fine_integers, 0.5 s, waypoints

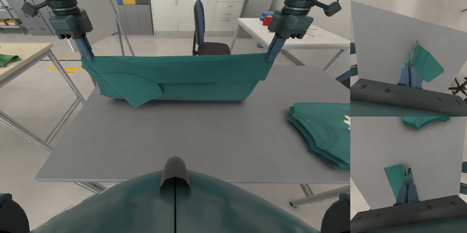R 567 -328 1054, 1 0 -100, -100 1 -1, 5. L 565 295 1054, 2 -1 -100, 100 -1 2, 4. Base. Head 0 49. Camera 108 0 1260, 66 0 -75, 0 -100 0
56735,-32845,105427,-22093,22262,-99,458,56542,29537,105444,22210,21956,112,445,0,0,0,6,8494

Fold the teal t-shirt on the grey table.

54058,-32801,102099,-21749,21932,-815,572,53942,29618,102130,21873,21616,854,0,-18,-7,0,-1,8489
